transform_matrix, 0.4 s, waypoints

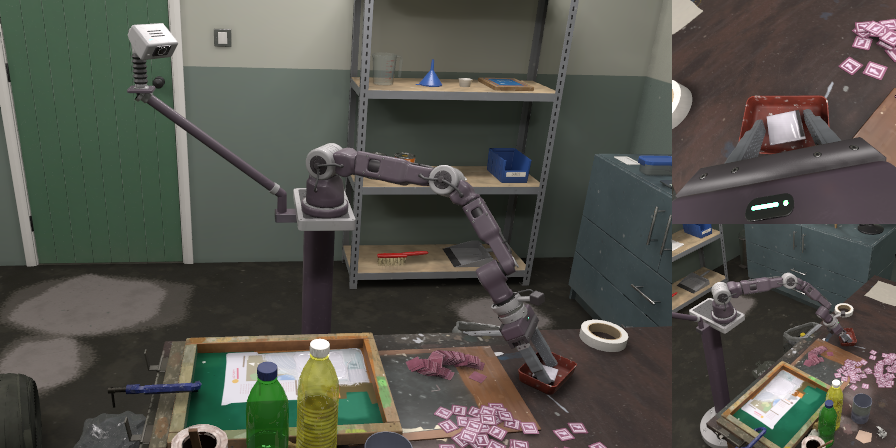R 560 475 13, 35 52 -78, 83 -56 0, 67. Camera 1698 -178 852, -92 12 -38, 12 99 4
matrix: 0.440 0.826 0.354 0.560 0.644 -0.564 0.517 0.475 0.626 0.001 -0.780 0.013; gripper: 0.067

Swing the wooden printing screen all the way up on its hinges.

matrix: 0.408 0.850 0.335 0.554 0.685 -0.527 0.503 0.461 0.604 0.024 -0.797 0.060
